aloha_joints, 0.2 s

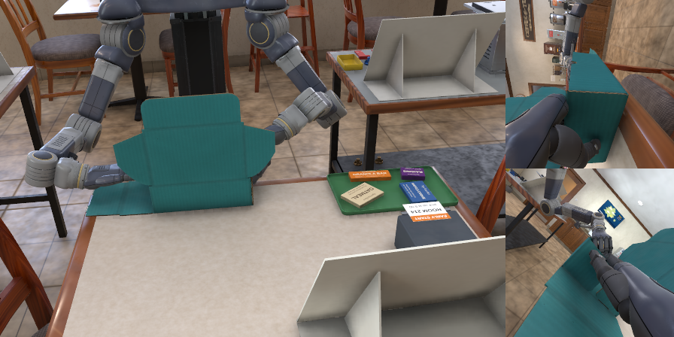R joints 38 45 -37 59 98 -99 -93, 514 -160 754, 7 57 -82, -10 82 56, 29, tips 55 104 74, 27 142 98, 4 153 102, -18 145 97, -40 123 85. L joints 55 41 -65 98 82 -62 -94, 533 104 794, 67 -27 -69, 18 96 -20, 7, tips 17 -37 123, 22 -58 124, 4 -59 123, -12 -60 121, -28 -61 110. Torso joints 410. Base. Camera 1588 30 1428, -86 7 -50, 10 99 -4
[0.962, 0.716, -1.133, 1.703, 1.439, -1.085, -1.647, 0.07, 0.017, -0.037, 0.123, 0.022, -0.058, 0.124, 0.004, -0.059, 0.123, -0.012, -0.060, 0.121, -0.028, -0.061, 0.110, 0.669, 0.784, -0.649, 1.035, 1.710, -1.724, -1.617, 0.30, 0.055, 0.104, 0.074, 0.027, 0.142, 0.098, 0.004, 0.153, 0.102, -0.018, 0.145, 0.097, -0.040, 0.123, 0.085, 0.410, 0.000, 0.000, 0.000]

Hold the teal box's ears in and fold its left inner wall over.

[0.962, 0.716, -1.125, 1.696, 1.460, -1.091, -1.663, 0.00, 0.016, -0.066, 0.108, 0.020, -0.042, 0.117, 0.005, -0.053, 0.120, -0.012, -0.057, 0.120, -0.027, -0.059, 0.109, 0.665, 0.782, -0.663, 1.032, 1.683, -1.717, -1.615, 0.27, 0.055, 0.104, 0.074, 0.031, 0.136, 0.104, 0.004, 0.154, 0.102, -0.018, 0.145, 0.097, -0.041, 0.116, 0.091, 0.410, 0.000, 0.000, 0.000]
